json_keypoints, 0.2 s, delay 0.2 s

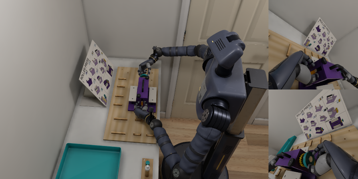R 487 -322 914, -15 93 -33, 98 10 -17, 21, tips 13 21 124, 14 71 125, 6 43 75, -10 40 66, -21 39 60. L 460 -67 913, 8 -98 -17, -98 -11 17, 15, tips 14 -25 124, 15 -66 125, 6 -44 75, -10 -40 66, -21 -39 59. Base. Camera 294 947 2147, 14 -67 -73, -98 -20 0
{"right": {"points": [505.3, -434.2, 953.5, 467.0, -324.2, 917.9, 507.1, -320.2, 910.8], "thumb": [13.0, 21.1, 123.8], "index": [14.3, 71.1, 124.8], "middle": [6.2, 43.1, 74.5], "ring": [-9.8, 40.0, 66.0], "little": [-21.2, 39.1, 59.5]}, "left": {"points": [450.4, 50.4, 934.0, 443.0, -69.3, 916.3, 476.9, -65.5, 910.4], "thumb": [14.2, -25.2, 124.3], "index": [15.0, -65.9, 124.9], "middle": [6.5, -43.7, 74.6], "ring": [-9.7, -40.3, 65.7], "little": [-21.3, -39.1, 59.4]}, "base": [0.0, 0.0, 0.000]}

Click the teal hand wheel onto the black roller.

{"right": {"points": [505.5, -430.6, 949.5, 463.8, -321.1, 916.1, 505.4, -315.8, 908.7], "thumb": [18.1, 21.2, 124.9], "index": [16.3, 74.2, 126.8], "middle": [6.0, 43.2, 74.7], "ring": [-9.9, 40.1, 66.0], "little": [-21.2, 39.3, 59.8]}, "left": {"points": [448.0, 40.5, 933.5, 441.1, -79.3, 916.2, 475.2, -75.3, 910.3], "thumb": [18.3, -27.4, 125.4], "index": [15.0, -70.0, 125.9], "middle": [6.4, -43.6, 74.6], "ring": [-9.8, -40.4, 65.7], "little": [-20.9, -38.9, 59.3]}, "base": [0.1, 0.0, 0.000]}
